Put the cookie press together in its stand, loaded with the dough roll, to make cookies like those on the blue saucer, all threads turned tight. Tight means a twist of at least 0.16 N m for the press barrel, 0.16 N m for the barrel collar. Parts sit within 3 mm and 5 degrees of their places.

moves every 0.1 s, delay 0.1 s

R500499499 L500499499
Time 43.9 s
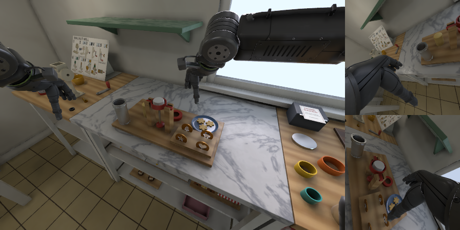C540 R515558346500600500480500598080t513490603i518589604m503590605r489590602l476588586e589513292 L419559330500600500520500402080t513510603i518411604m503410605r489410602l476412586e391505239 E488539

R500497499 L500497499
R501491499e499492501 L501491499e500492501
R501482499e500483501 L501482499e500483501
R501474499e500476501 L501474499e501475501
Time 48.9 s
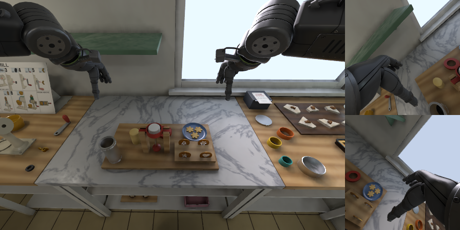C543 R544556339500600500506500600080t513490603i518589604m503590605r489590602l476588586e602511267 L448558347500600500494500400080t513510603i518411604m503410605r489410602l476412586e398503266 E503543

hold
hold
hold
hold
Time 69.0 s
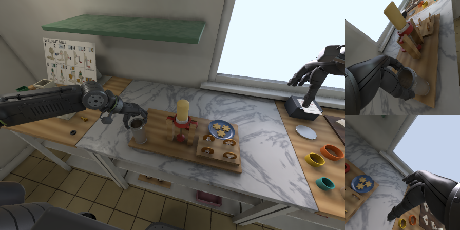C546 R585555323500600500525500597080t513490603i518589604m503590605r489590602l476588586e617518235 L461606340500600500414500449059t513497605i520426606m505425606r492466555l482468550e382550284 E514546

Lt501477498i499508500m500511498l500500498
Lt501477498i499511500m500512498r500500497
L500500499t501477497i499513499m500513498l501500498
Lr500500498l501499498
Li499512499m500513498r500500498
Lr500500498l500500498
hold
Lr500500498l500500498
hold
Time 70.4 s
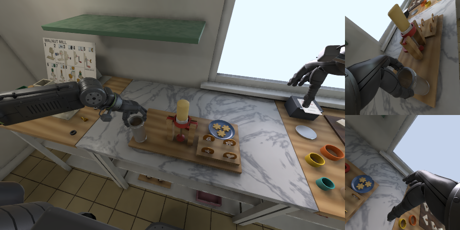C546 R585555323500600500525500597080t513490603i518589604m503590605r489590602l476588586e617518235 L461602339500600499417500445055t513494605i520427605m505427605r491465548l482466543e382550284 E514546

L500437499500486500500
L501433499500485500500
L501431499500485500500e505480505
L502431499500484500500e508474507
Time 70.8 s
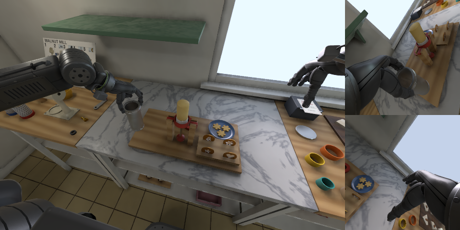C546 R585555323500600500525500597080t513490603i518589604m503590605r489590602l476588586e617518235 L461579340500600500427500431055t513494605i520427605m505427605r491465547l482466543e382546283 E514546

L506433498500483500500
L512436498500481500500
L525444498500479500500e526455517
L537454499500477500500e535442515
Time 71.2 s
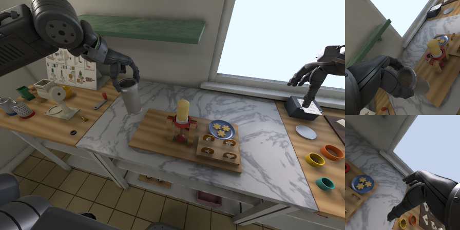C546 R585555323500600500525500597080t513490603i518589604m503590605r489590602l476588586e617518235 L464556340500600500445500417055t513494605i520427605m505427605r491465547l482466543e386536286 E514546

L549469498500476501500e545433512
L556482498501476501500e555431507
L560492498501476500500e565433503
L560497498501477500500e571444503
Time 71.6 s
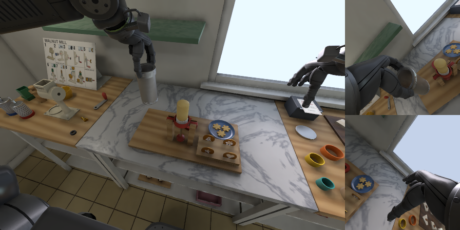C546 R585555323500600500525500597080t513490603i518589604m503590605r489590602l476588586e617518235 L481545339499600499471499404055t513494605i520427605m505427605r491465547l482466543e401514291 E514546

L558499498501478499500e573455501
L553500498501480499500e571466499
L542502498501485499500e557478499
L530502498500489499500e541488501
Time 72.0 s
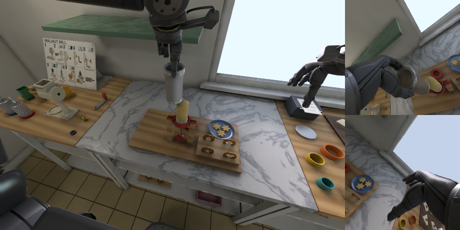C546 R585555323500600500525500597080t513490603i518589604m503590605r489590602l476588586e617518235 L500545339499600500495500400055t513494605i520427605m505427605r491465547l482466543e426495291 E514546

L516502498500494499500
hold
Lt502476497r500499499l500499499
hold
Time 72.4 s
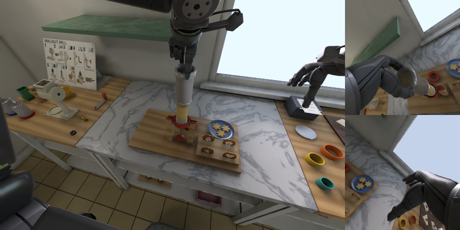C546 R584555323500600500525500597080t513490603i518589604m503590605r489590602l476588586e617518235 L508546339500600500506500400054t513494605i520427605m505427605r491465547l482466543e437492291 E514546

hold
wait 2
L498499500
hold
hold
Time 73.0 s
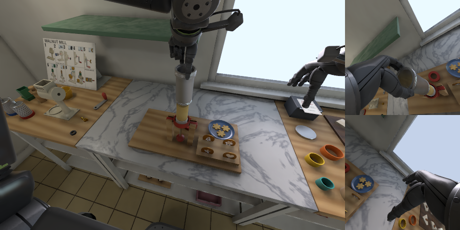C546 R585555323500600500525500597080t513490603i518589604m503590605r489590602l476588586e617518235 L508546339500600500505500400054t513494605i520427605m505427605r491464547l482465542e437492291 E514546

hold
hold
L498504498
L497511498500500501500
L497520498
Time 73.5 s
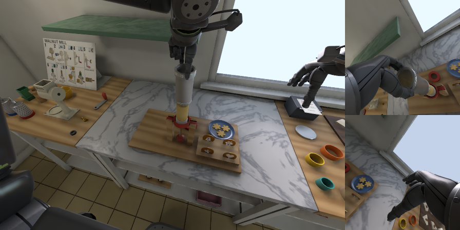C546 R585555323500600500525500597080t513490603i518589604m503590605r489590602l476588586e617518235 L508546339500600500505500400054t513494605i520427605m505427605r491464547l482465542e436493291 E514546

L498527499
L499532499
L499534499e506507508
L499534499e507506508
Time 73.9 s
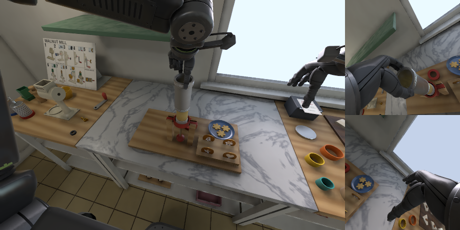C546 R585555323500600500525500597080t513490603i518589604m503590605r489590602l476588586e617518235 L507556339499600500505500400054t513494605i520427605m505427605r491464547l482465542e437494294 E514546

L499529499
L499518499
L499509498
hold
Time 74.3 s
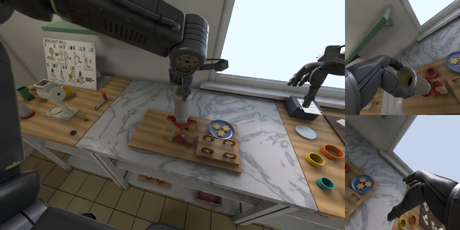C546 R585555323500600500525500597080t513490603i518589604m503590605r489590602l476588586e617518235 L507566339499600500505500400054t513494605i520427605m505427605r491464547l482465542e439496296 E514546

hold
hold
L499502499
L500505499
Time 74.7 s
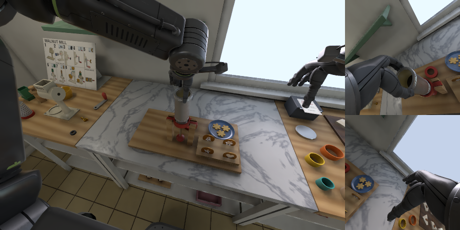C546 R585555323500600500525500597080t513490603i518589604m503590605r489590602l476588586e617518235 L507567339499600500505500400054t513494605i520427605m505427605r491464547l482465542e439496297 E514546

L500507499
L499508499
L499508499
L499507499
